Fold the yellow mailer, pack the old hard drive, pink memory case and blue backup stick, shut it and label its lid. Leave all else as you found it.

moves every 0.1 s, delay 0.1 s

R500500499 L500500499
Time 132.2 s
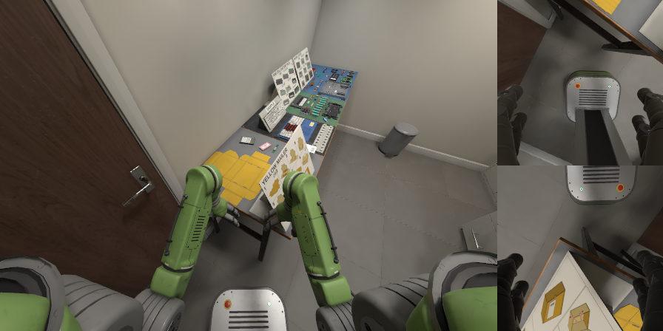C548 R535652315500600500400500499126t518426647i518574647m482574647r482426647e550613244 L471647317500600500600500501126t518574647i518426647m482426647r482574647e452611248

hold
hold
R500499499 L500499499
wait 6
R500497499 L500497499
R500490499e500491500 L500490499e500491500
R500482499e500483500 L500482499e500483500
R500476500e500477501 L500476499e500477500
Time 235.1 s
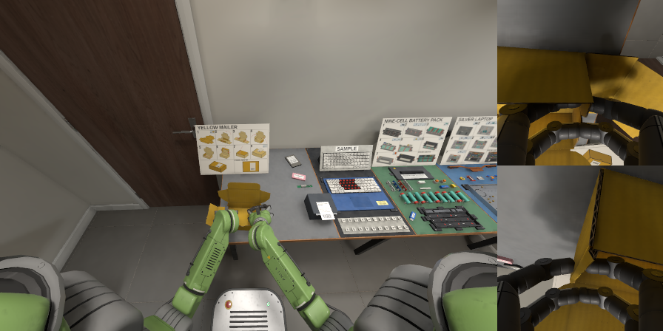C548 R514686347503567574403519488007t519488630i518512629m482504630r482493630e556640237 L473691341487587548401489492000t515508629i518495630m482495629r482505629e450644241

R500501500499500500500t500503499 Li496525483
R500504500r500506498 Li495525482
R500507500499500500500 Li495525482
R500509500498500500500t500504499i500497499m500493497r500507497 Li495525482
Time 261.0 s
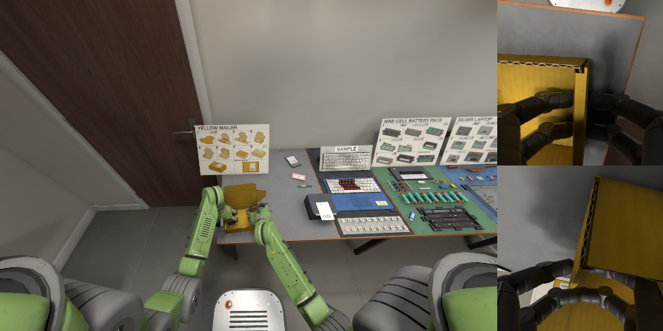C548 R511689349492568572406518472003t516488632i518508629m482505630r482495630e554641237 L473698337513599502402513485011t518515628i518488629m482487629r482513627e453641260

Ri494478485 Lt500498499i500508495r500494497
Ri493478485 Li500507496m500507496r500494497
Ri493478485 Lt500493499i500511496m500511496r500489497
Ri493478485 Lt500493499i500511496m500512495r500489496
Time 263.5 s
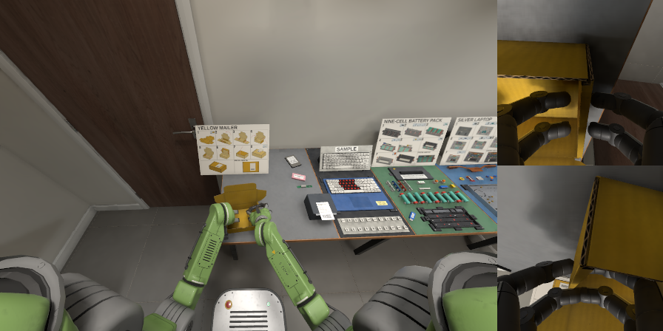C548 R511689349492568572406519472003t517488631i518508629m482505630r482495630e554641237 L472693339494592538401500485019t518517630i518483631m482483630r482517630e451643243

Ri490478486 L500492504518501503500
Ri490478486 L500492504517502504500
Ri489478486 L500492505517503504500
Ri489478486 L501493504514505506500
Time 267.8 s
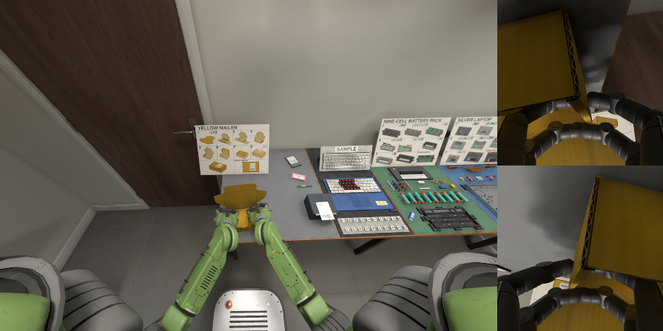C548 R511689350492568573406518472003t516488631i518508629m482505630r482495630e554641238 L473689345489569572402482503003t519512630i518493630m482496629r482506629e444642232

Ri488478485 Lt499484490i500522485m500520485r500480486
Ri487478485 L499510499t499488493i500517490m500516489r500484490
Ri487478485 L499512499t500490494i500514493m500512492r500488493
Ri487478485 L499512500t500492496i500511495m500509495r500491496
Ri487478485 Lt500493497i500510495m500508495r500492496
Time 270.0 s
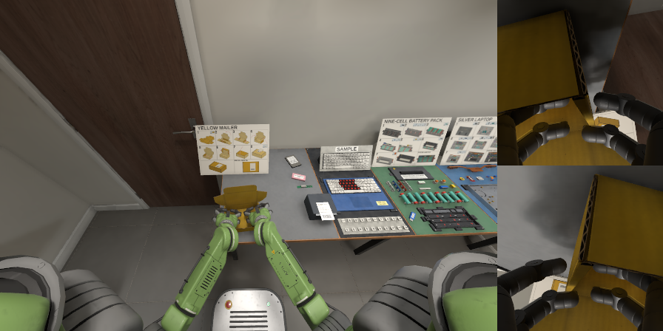C548 R511689349492569572406519471025t518479631i518520631m482519631r482490624e554641237 L474689344490569572402481504024t518521630i518481630m482481630r482510625e444642232

Rr500473508 Lr500527508
Rr500471509 Lr500528509
Rr500470509 Lr500530509
Rr500468510 Lr500532510
Rr500466509 Lr500534510
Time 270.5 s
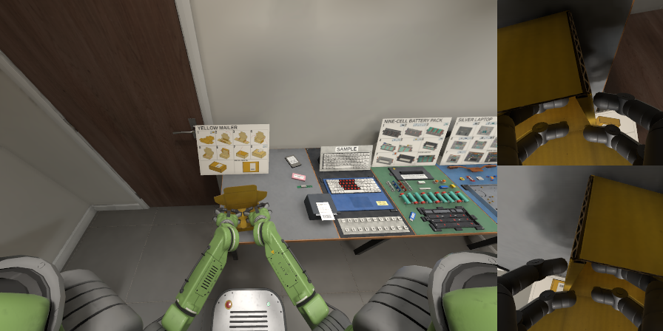C548 R510689349492569572406519471023t518480631i518520631m482520631r482488625e554641237 L474689344490569572402481504024t518520630i518481630m482480630r482512625e444642232

Rr500465509 Lr500536509
Rr500463509 Lr500537509
R507491499r500462509 L494492497r500539508
R507478499t500500499i500501500m500501500r500460508 L493479497499498499500i500499500m500499500r500541508
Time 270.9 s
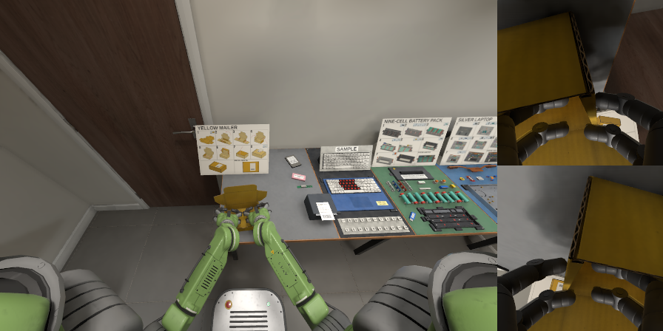C548 R510688349492569572406519471024t518480631i518520631m482520631r482487627e554641237 L475688344490569572402481504024t518520630i518481630m482480630r482512627e444642232

R507472497496502501500t501493499i500506500m500507500r500452505 L493472496496497498500t500506500i500493500m500493500r500549505
R507472495490504500500t501486500i500512500m500512500r500446503 L493472493491496497500t500512502i500488501m500488501r500555503
R509477493484506500500t500488501m500513500 L494478490484494496500i500489500m500487500r500555503
R509482492479507500500t500494501m500514500r500445503 L495483489479491494500m500485500
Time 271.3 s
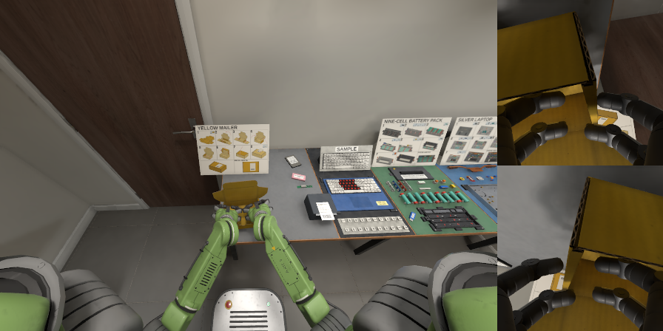C548 R510678348492573567406517471036t519473631i518525631m482521630r482487627e553640239 L475678343490573567402483504036t518526631i518475631m482479630r482513627e445642234

R509486491476508500500m500515500r500444504 L495487488477490494500m500484500
R508486491475509499500t500501500m500517500 L495487488476490494500m500483500
R508486490474510498500m500518499 L495487488475489494500t500500499m500482499
R508486490475510498500t500501499m500518499 L495487488475489495500m500482499
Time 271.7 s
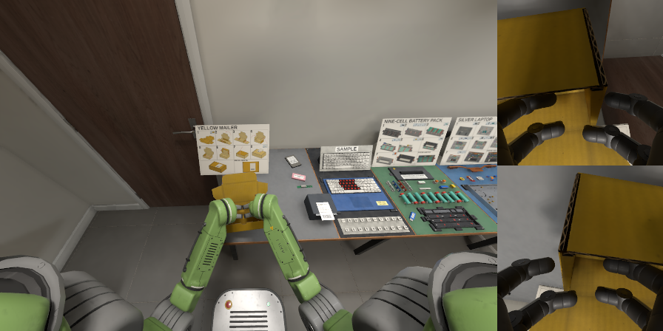C548 R511672342495591541404507473048t519467632i518532631m482524630r482489625e547637251 L475672338493591541400493499049t518533632i518468631m482476630r482511625e451640245

R508487491475509497500m500519499 L496487488475490496500m500482499
R508487491476509497500m500519499 L496487488476490496500m500482499
R508490494484507497500m500518498 L495491492484492498500m500482498
R507496498493504496500m500517498 L494497497493495502500m500483498
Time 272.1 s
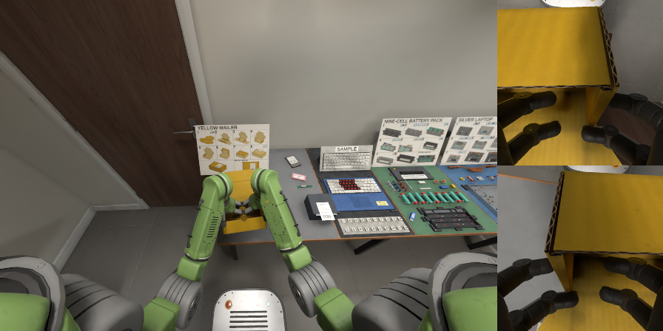C548 R511666337496600506402498481047t519468631i518532631m482530631r482490624e541628265 L476666331502600507401502489048t518532631i518468631m482471631r482509624e455633259

Rm500516498 Lm500484498
L494501498499498504500
Re500495500 Le501499501
R507501501501502495500
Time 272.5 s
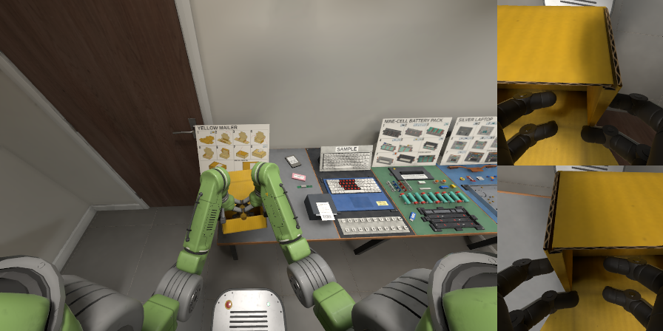C548 R511665336495600499402495483047t519468631i518532631m482533630r482491624e541625268 L476665331505600501401505486049t518532631i518468631m482468630r482509624e455631261

hold
Rt500501500i500498500m500508499r500463511 L494502500t500499499i500502500m500492499r500538511
R509506504507502495500t500506500i500493500m500495500r500484509 L496507504505500506500t500493499i500507500m500505500r500516509e500502493
R512513507514503496500t500511500i500488500m500488500r500488507 L499514508513500507500t500489499i500512500m500512500r500512507
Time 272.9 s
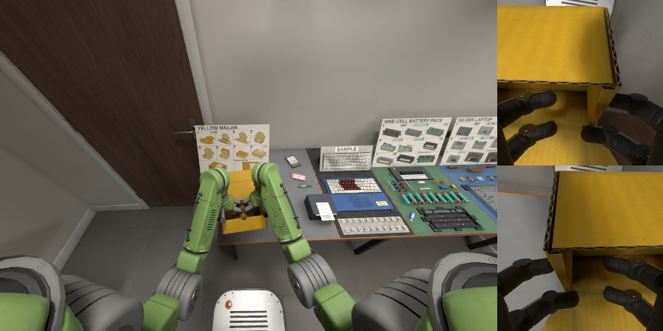C548 R512665336495600499401495484047t519468631i518531631m482533630r482491624e541625267 L476666331505600500401505486048t518532631i518468631m482467630r482509624e455631261

R513516508518504498500t500508500m500487500r500489506e509521475 L502518510517501506500t500490500i500511500m500513500r500511506e499511490
R513515508519504499500t500505500i500495500m500490500 L503516511518501504500t500495500i500505500m500510500
R512516508519504500500t500503500i500497500 L504517511519501502500t500498500i500503500
R511516509518504501500t500503500 L504517511519501502500t500498500
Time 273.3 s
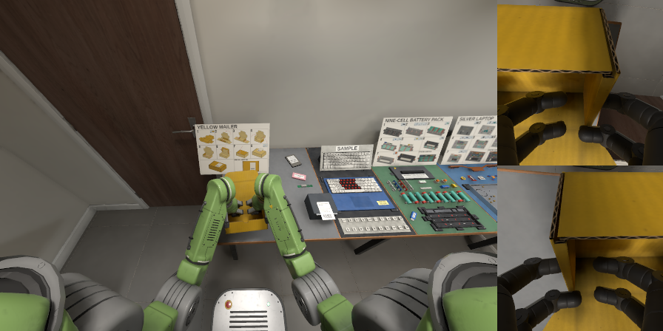C548 R515670340497598521401500487027t519478631i518521631m482522630r482494624e544632258 L478670336498598520401501489026t518521630i518479631m482479630r482506624e455635254

R510516509518504502500 L504516511519502502500t500500499i500504499m500503499r500510506
R510516508519503502500r500484508 L504516511519502501500t500499500i500501500m500501500r500515507
R511516508519503502500r500481508 L504516511519502501500r500518508
R511516507519503502500r500478509 L504516511519502501500t500499501m500499501r500521509
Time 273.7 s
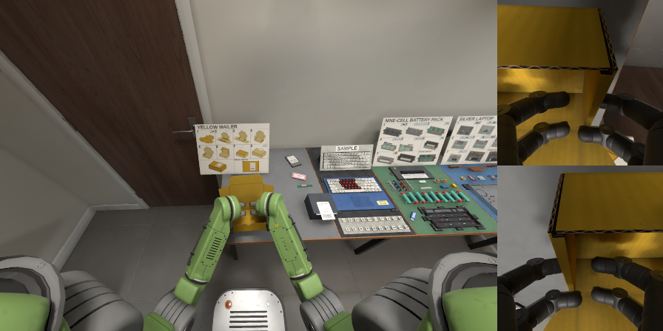C548 R518677344497589545400501491023t519480631i518519631m482519630r482494625e549638247 L481677342497589545400500492023t518520630i518482630m482482630r482506624e452640245

R511517507519504502500r500475509 L504516511518502501500r500524509
R511517507518504502500t500501499r500473509 L503516510518502501500t500499500r500527510
R508514505513502502500r500470510 L501514506513501500500r500530510
R505512501t500502499r500467510 L498512501t500498500r500532511
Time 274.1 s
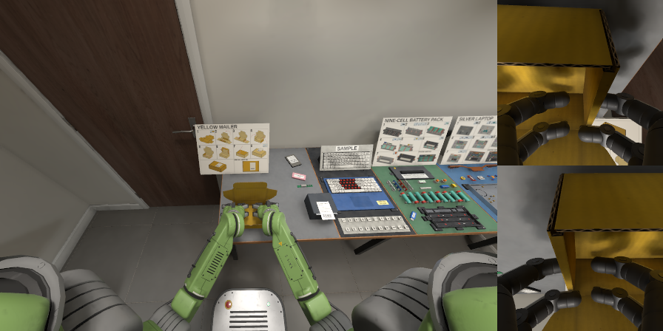C548 R521684349497573568400501496023t519480631i518519631m482519630r482493625e554640236 L484684348497573568400499496023t518520631i518481630m482481631r482506625e448642239

R504510499r500465510 L496511499r500535510
R505509498t500504499i500498500m500498500r500476510 L495510498500500499500t500497499i500501500m500502500r500524510
R505506497499498498500i500498499m500498499r500492505 L495507497499503503500t500495499i500502500m500503499r500508506
R504503497498494494500t500509496i500490495m500490495r500503500 L495503496498507506500t500491496i500509496m500509495r500499501
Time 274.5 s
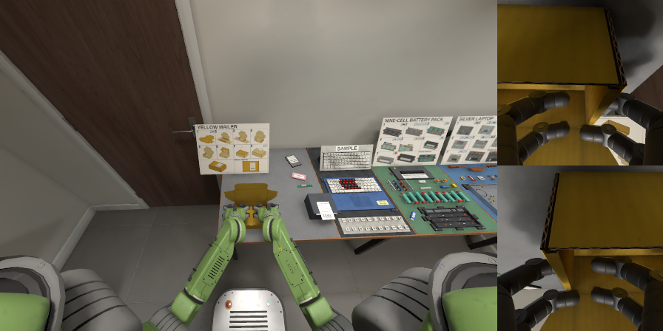C548 R521687350497571570400500495023t519479631i518519631m482519630r482492627e554641235 L485687349498571570400499497023t518521631i518481630m482481631r482508626e448642238

R503500496498491492500t500513494i500484491m500484491r500509496 L496501496497510508500t500488494i500514492m500514492r500493497
R501499496498490491500t500512494i500485492m500485492r500510495 L498501496497511509500r500493497
R499498497498490491500t500509497i500491497m500491497r500508498 L501499497497511509500t500493497i500507498m500507498r500495499
R498498498498490490500t500506498i500497500m500497500r500504500 L502499498497511509500t500496499i500501502m500502501r500498502
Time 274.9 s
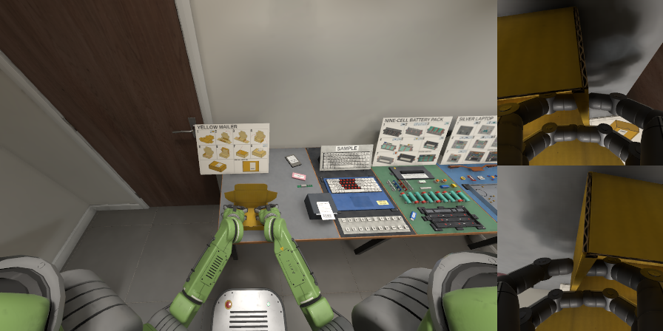C548 R522688348497574567403513481004t519488628i518508626m482509625r482497625e554640235 L484688348498574568402486513005t518512628i518492625m482491625r482504625e447642238

R498499497498490490500t500503499i500499501m500499501r500501501 L501498498498511509500t500498500i500499502m500499502r500501502
R498498497498489490500t500502499i500500501m500501502r500499502 L501498498498511509500t500499500i500498502m500498502r500502503
R498498497498489490500t500501500i500501501m500502502r500497502 L501498498497511510500i500498501m500498501r500502502
R498498497498490491500t499500500i500501501m500503502 L501499497497511510500t500498500i500501500m500500501r500500501
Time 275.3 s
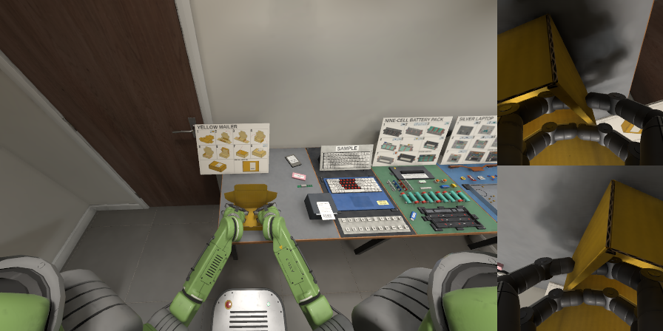C548 R522687347498576565410526466006t519488630i518510628m482510628r482496628e554640236 L484688347499576565408474530007t518512630i518490628m482490628r482505628e448642239

R499499497498493494500t499499500i500502500r500497501 L501499498498508506500t500499500i500501500m500500501r500500501
Rm500503501 L500499499499503502500t500499500i500501500
Ri500501500r500498501 Lt500499500m500499501r500501501
Rt500502500i500500501m500499500r500500501 L500499499i500500501
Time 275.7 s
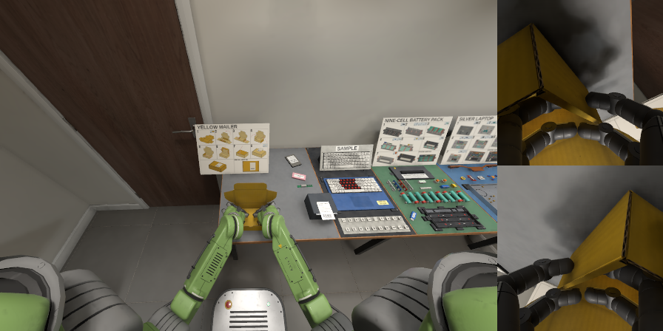C548 R521687347498578563415532458009t518487630i518512629m482512630r482493629e553640237 L484688346499578563414468539008t518512630i518489629m482489629r482505629e448641239

Rm500499500
hold
hold
hold
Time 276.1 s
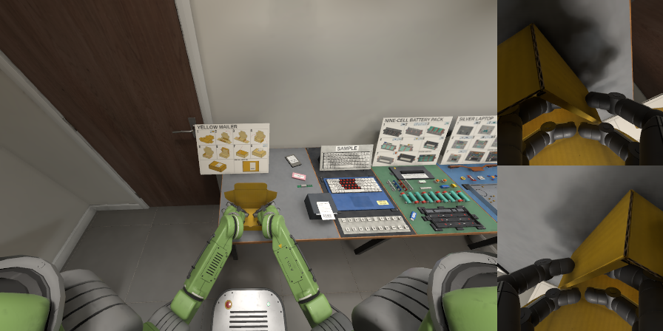C548 R521687347498578563415532458009t518488631i518513630m482512630r482493630e553640237 L484687346499578563413468538008t519512631i518488630m482489630r482506630e448641239

hold
L500499498m500499500
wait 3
R500500499 L500500499
R500501499m500501500 L500501499i500499500
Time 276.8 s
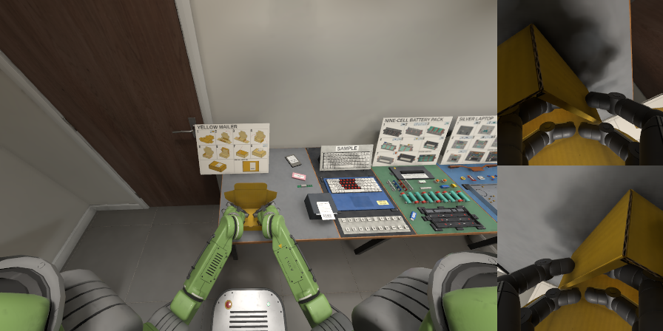C548 R521687347498578563415532458009t518488631i518512630m482512630r482493630e553640237 L484687346499578563413468538008t519512631i518488630m482488630r482506630e448641239

Rt500499500i500501501r500497501 Lt500501499i500498500m500499500r500503500
Rt500497500i500503501m500503501r500493501 Lt500503500i500496501m500497501r500508501
Rt500496500i500504501m500504501r500491501 Lt500504500i500496501m500495501r500510501
Ri500504500r500493500 Lt500503500i500497500
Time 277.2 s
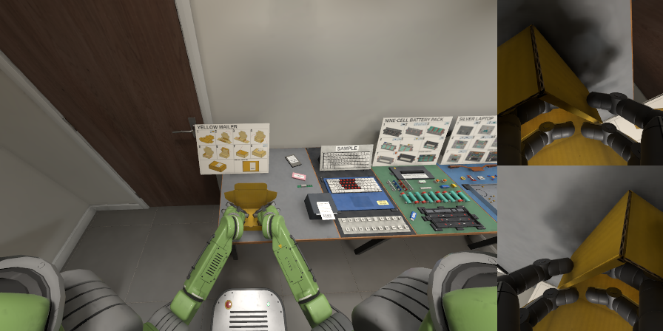C548 R521688347498578563415532458012t518486631i518514631m482514630r482489631e553640237 L484688346499578563413468538013t518514631i518486631m482486630r482511630e448641239

Lt500502500i500498500
hold
Rr500497501 Lr500503501
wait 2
Rr500497501 Lr500503501
Rr500496501 Lr500504501
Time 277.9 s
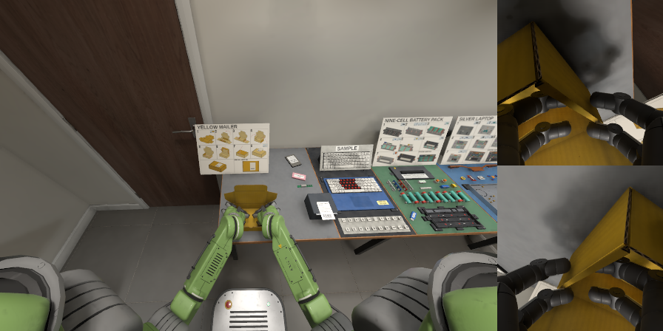C548 R521688347498578563415532458018t518483631i518517631m482517631r482485630e553640237 L484688346499578563414468538018t518517631i518483631m482483631r482515630e448641239

hold
L499499499
R500494500r500495502 L499494499r500504501
R500486499 L499487499
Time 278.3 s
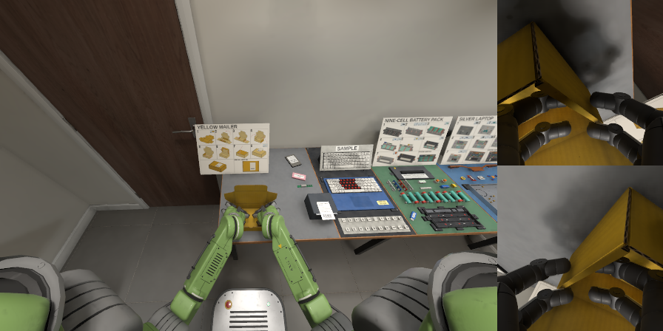C548 R521688347498578563415532458018t518483631i518517631m482517631r482485630e553640237 L484687346499578563414468539018t518517631i518483631m482483631r482515630e448641239

R501475499 L499475499r500505502
R501468499 L499467499r500505502
R501476499r500495502 L499476499
Lr500506502
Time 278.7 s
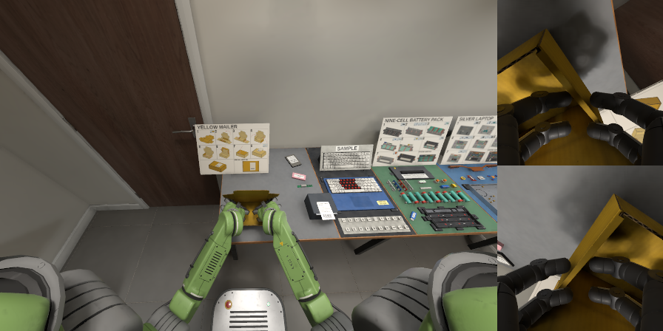C548 R521677347498578563415532458018t518483631i518517631m482517631r482484630e553639237 L484677346499577563414468539018t518517631i518483631m482483631r482516630e448641240

L499499500
Rr500494502
hold
Lr500506503
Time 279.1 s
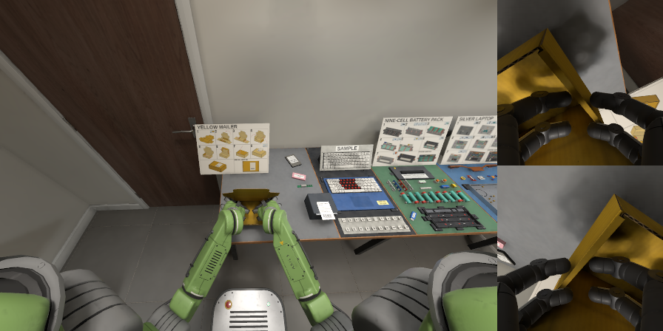C548 R521676346498578563415532458018t518483631i518517631m482517631r482484630e553638237 L485676346499578563414468539018t518517631i518483631m482483631r482516630e449640240

hold
R501504499r500494502 L499504499r500507503
R501511499 L499511499
R501515499 L499515499
R501515499r500493503 L499515499
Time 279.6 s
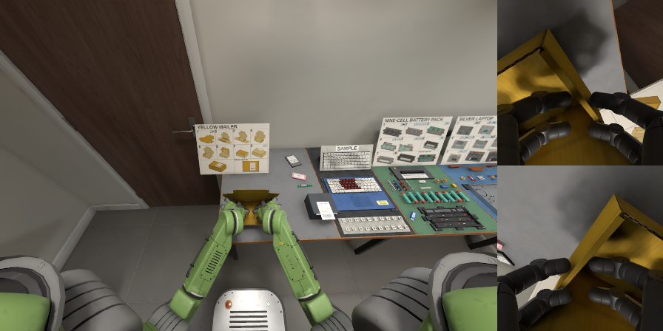C548 R521679347498578563415532458018t518483631i518517631m482517631r482484630e553639237 L485679346499578563414468539018t518517631i518483631m482483631r482516630e449641240

R501514499 L499515499
R501514499 L499514499
R501512499 L498512499
R502510499 L498510498
